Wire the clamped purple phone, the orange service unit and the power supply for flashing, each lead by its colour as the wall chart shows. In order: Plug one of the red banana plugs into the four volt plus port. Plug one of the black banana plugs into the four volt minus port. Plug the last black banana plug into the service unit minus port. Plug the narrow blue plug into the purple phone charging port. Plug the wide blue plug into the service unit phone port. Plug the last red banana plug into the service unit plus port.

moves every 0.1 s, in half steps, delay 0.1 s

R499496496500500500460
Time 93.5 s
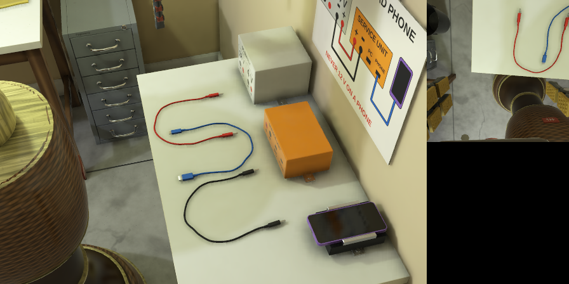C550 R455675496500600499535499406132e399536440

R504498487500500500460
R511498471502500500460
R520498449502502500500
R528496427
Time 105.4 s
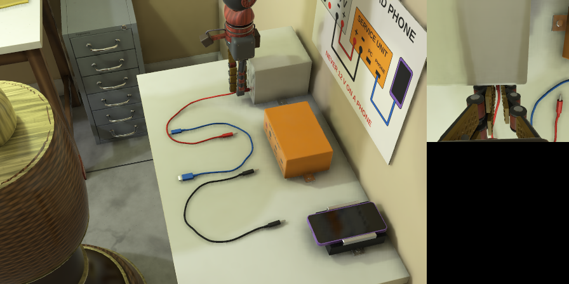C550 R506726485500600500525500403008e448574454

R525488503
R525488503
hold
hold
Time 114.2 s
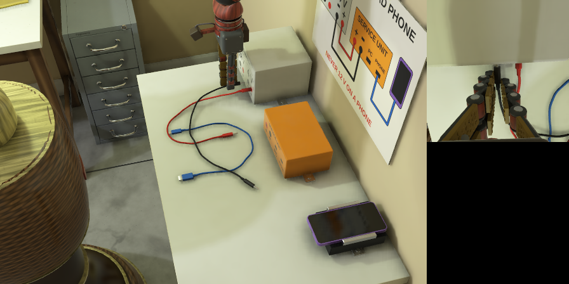C550 R500726491500600500522499402008e444573458

R502498498
R507498496502496500500
R510496498
R510496498
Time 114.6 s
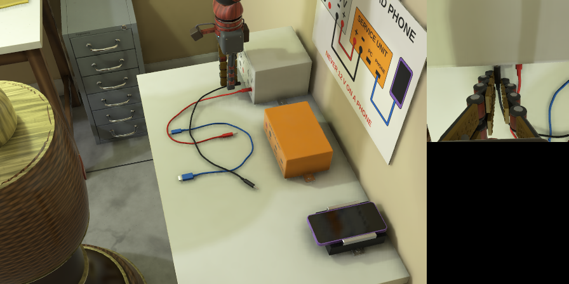C550 R501726491500600500524500403008e445574457

R508496500
R510496500
R508496500
hold
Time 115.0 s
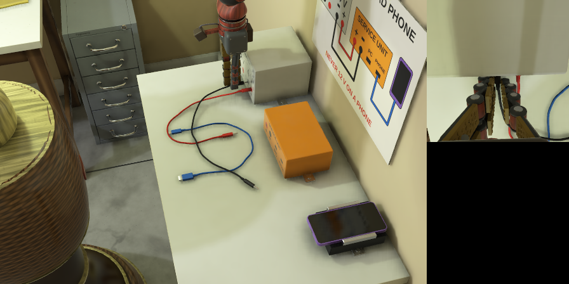C550 R503726492500600500524500403008e446575458

hold
R508494500
R515492501502500498500
R519490502501500496500
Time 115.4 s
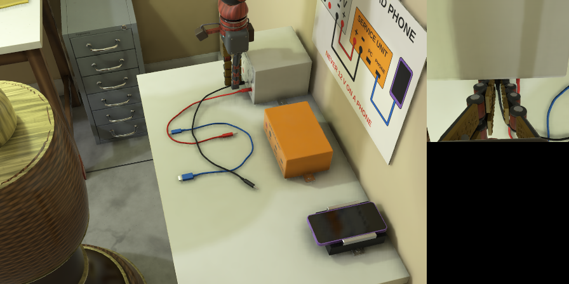C550 R503726492500600500524500403008e446575458

R519490502
R521488504501500494500
R523488504503500493500
R525486505
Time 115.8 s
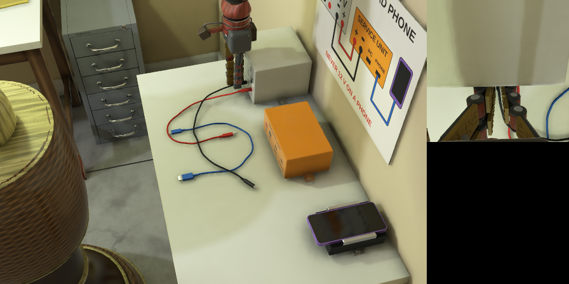C550 R505726492500600500524500403008e447576458

R521488504503500493500
hold
hold
hold
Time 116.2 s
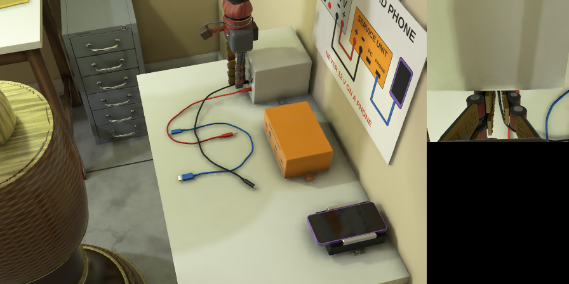C550 R505726492500600500524500403008e447576458

R511492502501500496500
R504496499502500498500
R498498498500500500500
R491500496500502502500
hold
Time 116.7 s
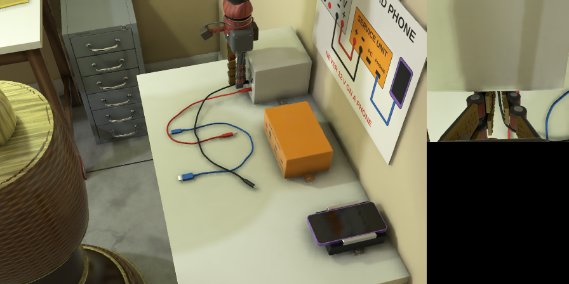C550 R506726492500600500524500403008e447576458

R491500496500500502500
hold
hold
R498496498500500500500
hold
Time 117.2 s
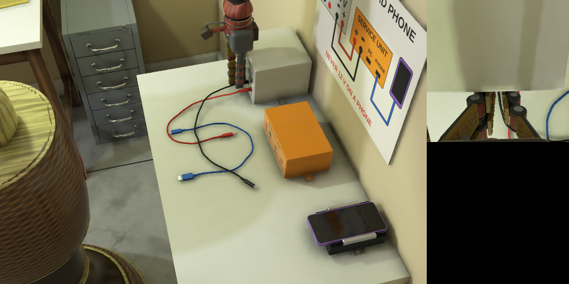C550 R506726492500600500524500403008e447576458

hold
hold
R500496498
hold
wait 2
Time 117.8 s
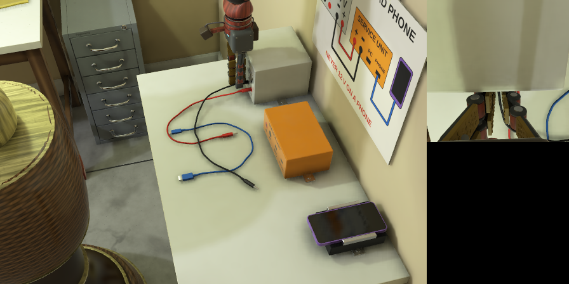C550 R506726492500600500524500403008e447576458

R498496498500500500512
hold
hold
hold
hold
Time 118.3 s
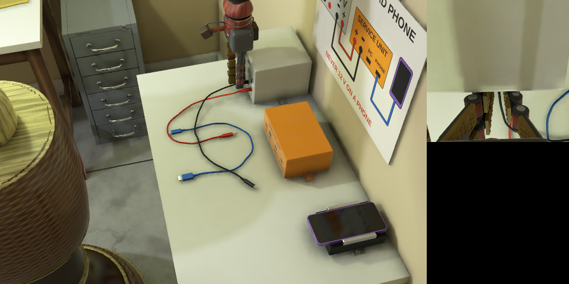C550 R505726492500600500524500403020e447576458

hold
hold
R493488495
R484474493
R478454482500504500500
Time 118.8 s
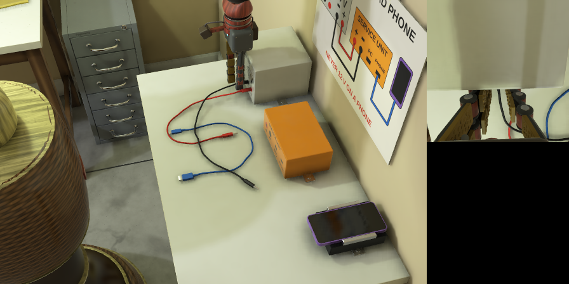C550 R504724492500600500524500403020e446574457

R477438466500510500500
R489440437500522500500
R507458403500534500500
R522480375500546502500
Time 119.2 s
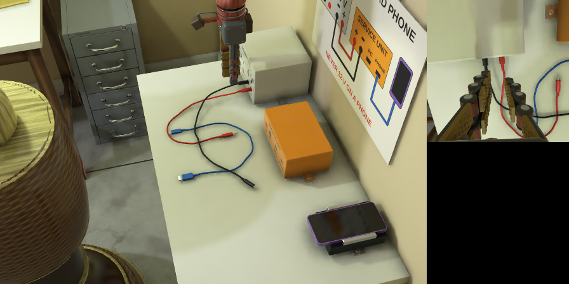C550 R502714481501600500510500401020e441565449

R530492364500552502500
R527496360500558500500
R521498359498560500500
R517496358498560500500
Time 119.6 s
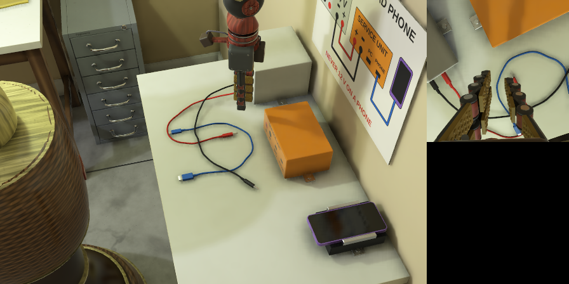C550 R508714454500600501472501404020e443562434

R517498358498560500500
R517498360498558500500
R517498362498554500500
R516496375498546498500
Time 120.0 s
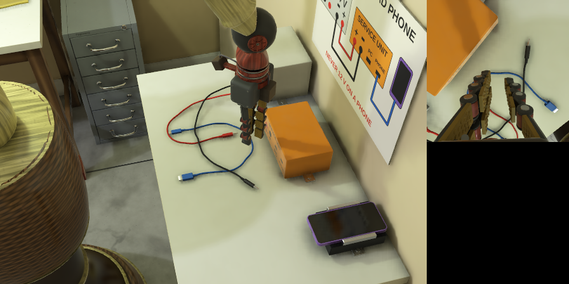C550 R511714426499600501437501422020e446562420

R513496391498538498500
R508498417498526498500
R506498438498518500500
R503496465
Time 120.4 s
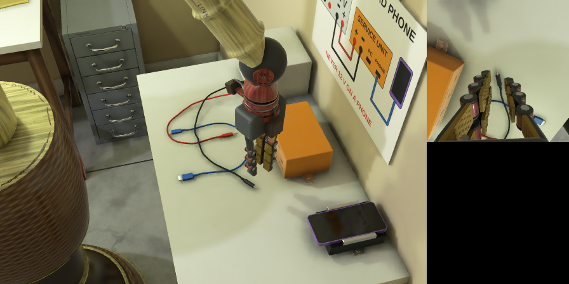C550 R513714408500600501423501437020e446563410

R503496485
R498496498498500498500
hold
hold
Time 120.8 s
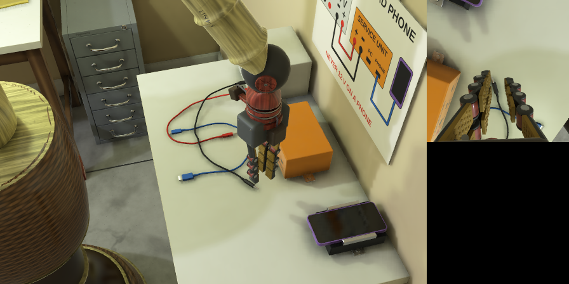C550 R513714406500600500422500438020e446563409

hold
hold
R498496502
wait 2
R496496503
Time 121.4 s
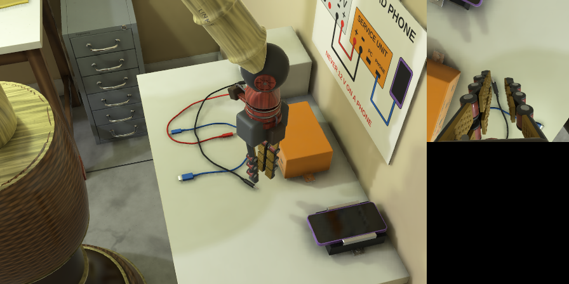C550 R513714406500600500422500438020e446563409

hold
hold
R493508507500498500500
R487520517500494500500
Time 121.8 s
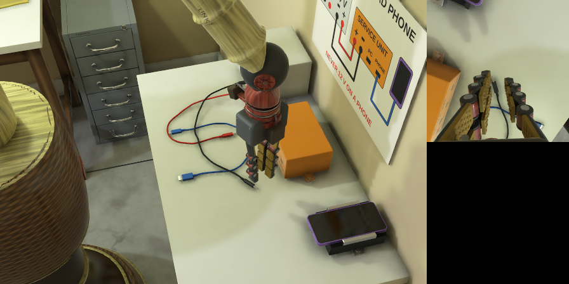C550 R513714406500600500422500437020e447563410

R481534528500490500500
R478540533500486500500
R474544536500484500500
R472544534500484500500
